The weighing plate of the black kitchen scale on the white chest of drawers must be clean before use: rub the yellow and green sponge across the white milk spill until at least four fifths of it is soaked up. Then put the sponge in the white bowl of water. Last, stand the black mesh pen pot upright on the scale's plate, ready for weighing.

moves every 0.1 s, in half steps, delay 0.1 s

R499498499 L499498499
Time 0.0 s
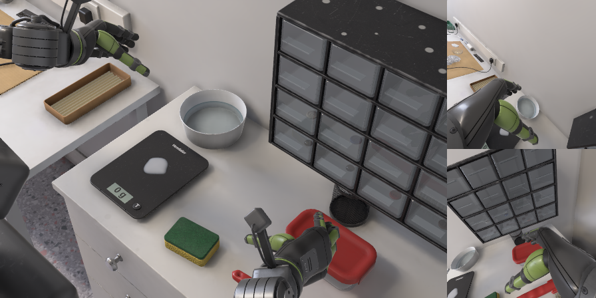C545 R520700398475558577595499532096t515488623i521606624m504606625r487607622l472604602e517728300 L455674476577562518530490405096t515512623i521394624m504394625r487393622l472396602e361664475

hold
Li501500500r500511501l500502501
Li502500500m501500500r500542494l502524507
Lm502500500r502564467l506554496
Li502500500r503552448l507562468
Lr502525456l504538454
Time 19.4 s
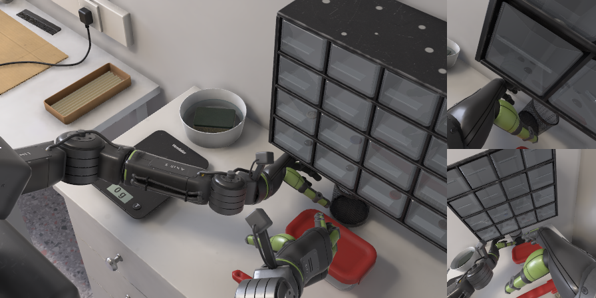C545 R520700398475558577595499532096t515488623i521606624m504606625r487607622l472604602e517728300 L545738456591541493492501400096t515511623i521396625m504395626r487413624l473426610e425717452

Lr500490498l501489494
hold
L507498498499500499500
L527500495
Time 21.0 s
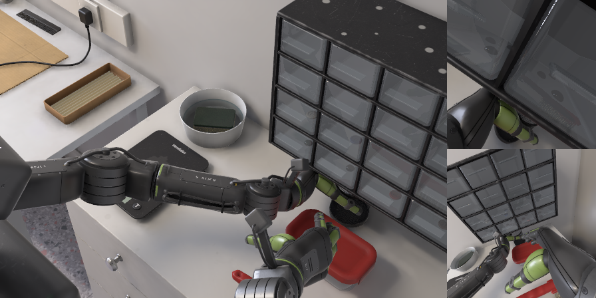C545 R520700398475558577595499532096t515488623i521606624m504606625r487607622l472604602e517728300 L560740454591540493492500400096t515512623i521394624m504394625r488393622l472396602e439713437

hold
hold
hold
Lt500483501i500511501m500512500r500512500l500509505
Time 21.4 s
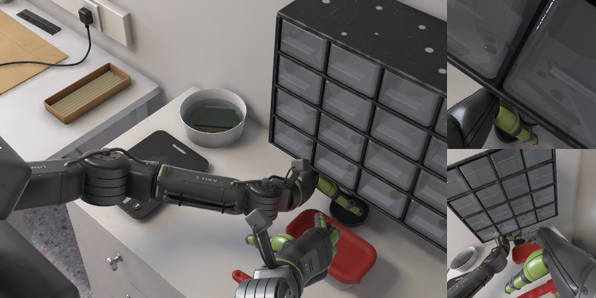C545 R520700398475558577595499532096t515488623i521606624m504606625r487607622l472604602e517728300 L560741453591540493492500400096t515512623i521394624m504394625r488393622l472396602e439713437

Lm500513500
Lt500485500i500513500m500512500r500511500l500509504
Lt500505500i500511500m500512500r500511500l501510503
Li500512500m500501500r500511500l501508502
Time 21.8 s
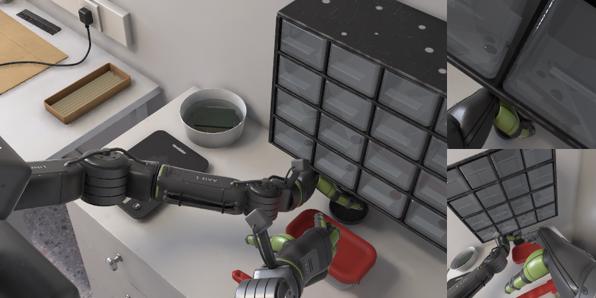C545 R520700398475558577595499532096t515488623i521606624m504606625r487607622l472604602e517728300 L560741453591540493492500400076t515497624i521406625m504406625r488405622l472405607e439713437

Lt500490500i500500501r500505500l500503501
Lt500477500i500498500m500499500
Lt501470498i499500500m500503500
Lt500478499i499509500
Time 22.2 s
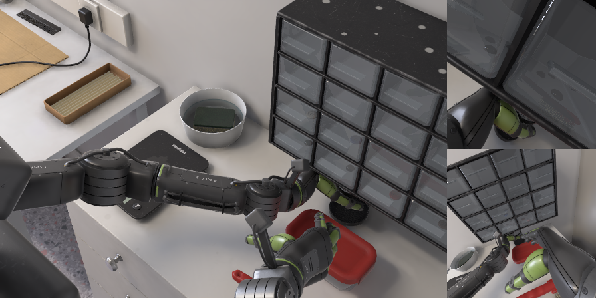C545 R520700398475558577595499532096t515488623i521606624m504606625r487607622l472604602e517728300 L560741453591540492492500400073t515497624i521410626m504407625r488410622l472411609e439713437

Lt500481499i500511501m500506500
Lt499482499
hold
hold
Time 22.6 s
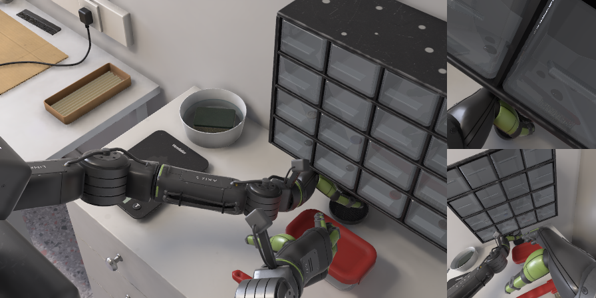C545 R520700398475558577595499532096t515488623i521606624m504606625r487607622l472604602e517728300 L560741453591540493492500400071t516494624i521409626m504407625r488408622l472410609e439713437

L473490508e478502532
L447484518e455508562
L417486534499498499500e429516579
L399492536499498499500e413520580
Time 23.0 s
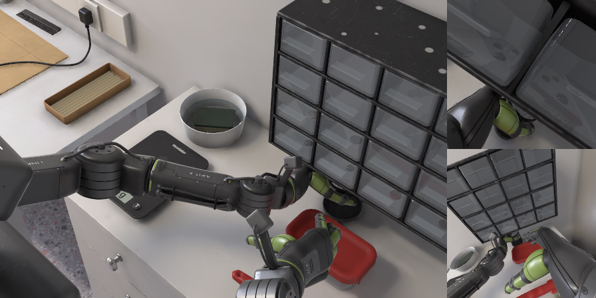C545 R521700398475558577595499532096t515488623i521606624m504606625r487607622l472604602e518728300 L555739455591540493492500400071t515495624i521409626m504407625r488408622l472410609e434714443

L389492538500496500500e407518574
L388490533500496500500e404526557
L387486531500494500500e402532542
L389484529501492499500e403522537
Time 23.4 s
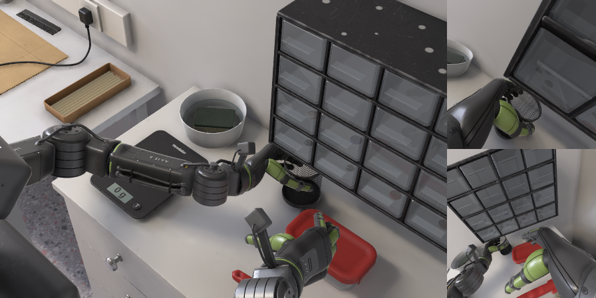C545 R520700398475558577595499532096t515488623i521606624m504606625r487607622l472604602e517728300 L533738463591540495495499400071t515495624i521409626m504407625r488408622l472410609e414719459

R497498500 L387482528501492499500e406506537
L387480525500492500500e404498533
L387480525500492500500e404494527
L387482525500492500500e401490522
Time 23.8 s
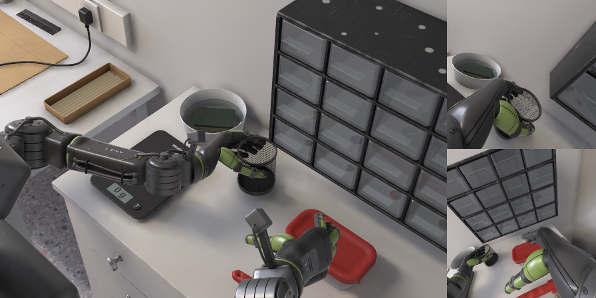C545 R520700398475558577595499532096t515488623i521606624m504606625r487607622l472604602e517728300 L510735469592540501501500400071t515495624i521409626m504407625r488408622l472410609e394721466

L387480525501490499500e400484518
L387480525501490499500e400478512
L387480525499492499500e394474506
L387482525499492499500e392468499
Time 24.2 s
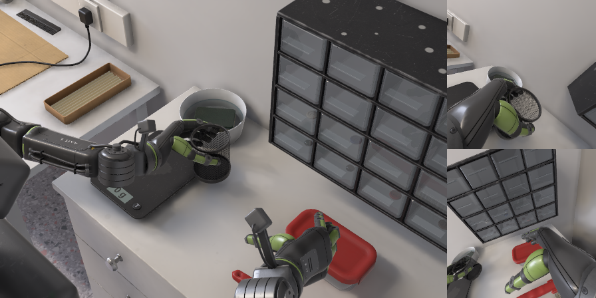C545 R520700398475558577595499532096t515488623i521606624m504606625r487607622l472604602e517728300 L486732475591540508508500400071t515495624i521409626m504407625r488408622l472410609e372718470

L392490523500492500500e394464492
L399502522500494500500e399464484
L424514516500496500500e425472483
L449522510e450482485
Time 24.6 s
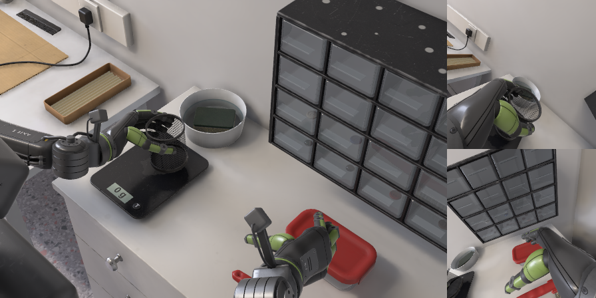C545 R520700398475558577595499532096t515488623i521606624m504606625r487607622l472604602e517728300 L463730481591540512514499401071t515494624i521409626m504407625r488408622l472410609e350711469

L476516505
hold
hold
hold
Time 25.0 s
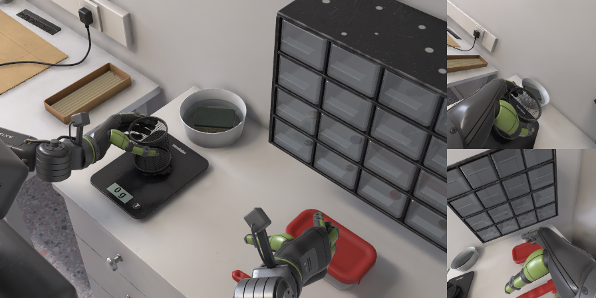C545 R520700398475558577595499532096t515488623i521606624m504606625r487607622l472604602e517728300 L456734482591540513515499401071t515494624i521409626m504407625r488408622l472410609e343708467

hold
hold
L499500499
L499504499
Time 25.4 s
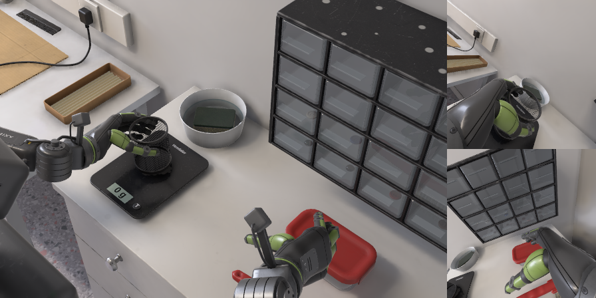C545 R520700398475558577595499532096t515488623i521606624m504606625r487607622l472604602e517728300 L456734482591540513515499401071t515494624i521409626m504407625r488408622l472410609e343709467

L499508499
L500510500
L500510500
L499510499
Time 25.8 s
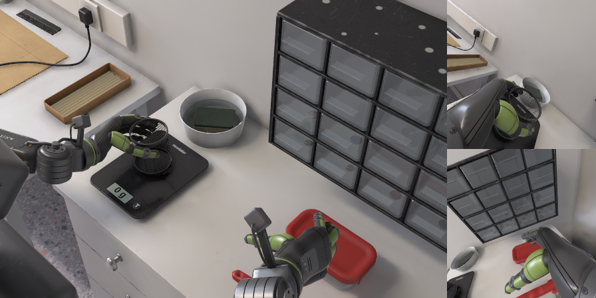C545 R520700398475558577595499532096t515488623i521606624m504606625r487607622l472604602e517728300 L456736482591540513515499401071t515494624i521409626m504407625r488408622l472410609e343709466

L499510499
L499496499
hold
hold
